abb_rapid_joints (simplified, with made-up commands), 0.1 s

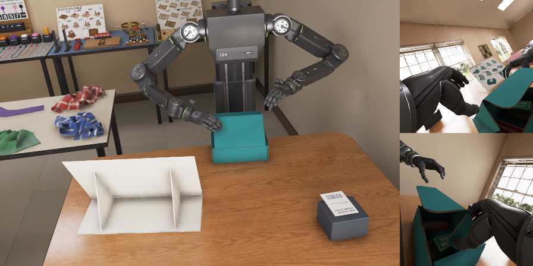R joints 13 56 -42 108 123 -22 -55, 446 -126 869, 11 65 -75, 65 52 55, 51, tips 12 7 104, 18 72 105, 4 71 105, -10 72 102, -22 71 93. L joints 4 61 -38 131 -17 -11 79, 422 101 945, 41 -61 -68, -65 33 -69, 50, tips 12 -8 105, 18 -70 105, 4 -71 105, -10 -71 102, -23 -73 92. Torso joints 732. Base. Camera 1971 -150 1666, -88 -3 -47, 1 100 -8
T_ROB_R: MoveAbsJ [13.3,56.2,-41.5,108.1,122.9,-21.7,-55.2], v10, fine, tool0;
T_ROB_R: g_MoveTo 51.4;
T_ROB_R: Set_thumb [12.2,7.4,104.3];
T_ROB_R: Set_index [17.7,71.7,105.2];
T_ROB_R: Set_middle [3.8,71.1,105.0];
T_ROB_R: Set_ring [-10.4,71.6,102.1];
T_ROB_R: Set_little [-22.2,70.7,92.8];
T_ROB_L: MoveAbsJ [3.9,60.7,-38.3,131.3,-16.5,-11.2,79.1], v10, fine, tool0;
T_ROB_L: g_MoveTo 50.0;
T_ROB_L: Set_thumb [12.3,-8.0,104.6];
T_ROB_L: Set_index [17.7,-70.4,105.5];
T_ROB_L: Set_middle [3.5,-70.9,104.9];
T_ROB_L: Set_ring [-10.2,-71.0,102.2];
T_ROB_L: Set_little [-23.2,-72.8,91.6];
Set_torso [732.3];
Set_base [0.0,0.0,0.0];

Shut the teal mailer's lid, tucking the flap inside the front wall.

T_ROB_R: MoveAbsJ [12.6,55.7,-41.0,108.0,123.0,-21.7,-56.4], v30, fine, tool0;
T_ROB_R: g_MoveTo 48.1;
T_ROB_R: Set_thumb [12.7,7.9,104.4];
T_ROB_R: Set_index [17.7,65.7,105.2];
T_ROB_R: Set_middle [3.8,71.0,105.0];
T_ROB_R: Set_ring [-10.5,71.4,102.0];
T_ROB_R: Set_little [-23.3,73.4,91.3];
T_ROB_L: MoveAbsJ [5.3,61.8,-39.3,131.9,-14.9,-12.3,79.8], v60, fine, tool0;
T_ROB_L: Set_thumb [12.1,-7.6,104.5];
T_ROB_L: Set_index [17.7,-70.6,105.5];
T_ROB_L: Set_middle [2.8,-70.4,105.5];
T_ROB_L: Set_ring [-10.2,-71.2,102.2];
Set_base [-0.2,0.0,0.0];
